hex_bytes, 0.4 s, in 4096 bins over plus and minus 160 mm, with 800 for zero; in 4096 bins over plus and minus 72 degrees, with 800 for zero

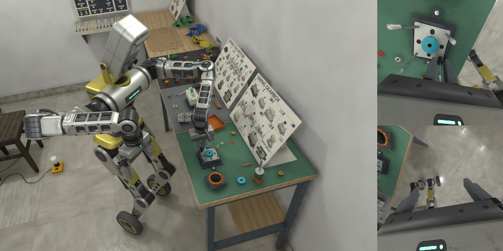R -216 763 644, 0 100 0, -50 0 -87, 110. L 15 987 929, 0 100 0, -96 0 -26, 18. Base. Camera 1055, -3 67 74, 100 5 0

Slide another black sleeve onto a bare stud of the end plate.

80080080080080080000079D78D42C8107F9846D53800800800
